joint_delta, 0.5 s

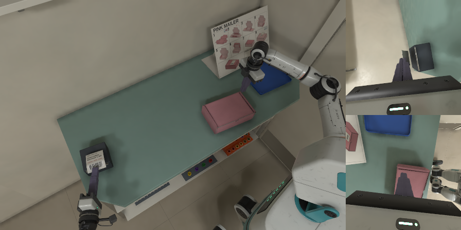R joints 106 47 -96 67 -82 100 -52, 549 -372 985, 0 0 -100, -95 30 0, 0. L joints 79 67 -95 59 6 43 -12, 679 431 986, 80 -58 -15, -12 9 -99, 0. Torso joints 302. Base. Camera 247 391 1902, 39 -35 -85, -66 -75 0

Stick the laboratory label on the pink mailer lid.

L464567539843564225410499 B500500500
